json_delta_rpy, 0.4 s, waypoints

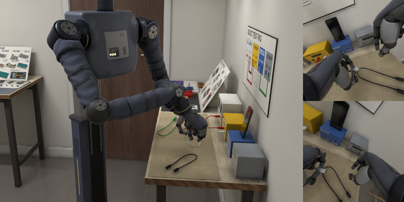R 467 109 129, -14 6 -99, 87 49 -9, 6, tips 15 32 124, 15 62 125, 6 44 74, -10 40 66, -21 39 60. L 388 176 93, 25 -23 -94, -72 -69 -2, 2, tips 17 -34 106, 18 -57 109, 7 -45 63, -10 -43 55, -22 -42 51. Base. Camera 1165 -930 685, -64 70 -30, 74 67 1

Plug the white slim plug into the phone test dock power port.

{"right": {"position": {"x": -47.7, "y": 13.5, "z": 15.0}, "rotation": {"roll": -5.7, "pitch": 25.3, "yaw": -8.7}, "grip": 0.09, "thumb": {"thumb_x": -0.5, "thumb_y": -1.2, "thumb_z": -0.1}, "index": {"index_x": -0.5, "index_y": 1.7, "index_z": 0.1}, "middle": {"middle_x": 0.0, "middle_y": -0.1, "middle_z": 0.1}, "ring": {"ring_x": 0.0, "ring_y": 0.0, "ring_z": 0.2}, "little": {"little_x": 0.2, "little_y": 0.1, "little_z": 0.3}}, "left": {"position": {"x": -25.6, "y": -5.6, "z": 16.4}, "rotation": {"roll": 15.8, "pitch": -21.4, "yaw": -16.8}, "grip": 0.00, "thumb": {"thumb_x": 1.0, "thumb_y": -10.9, "thumb_z": -5.9}, "index": {"index_x": 2.1, "index_y": 12.0, "index_z": -8.1}, "middle": {"middle_x": 0.0, "middle_y": 0.0, "middle_z": 0.1}, "ring": {"ring_x": -0.2, "ring_y": -0.3, "ring_z": -0.2}, "little": {"little_x": 0.5, "little_y": 0.0, "little_z": 0.0}}}
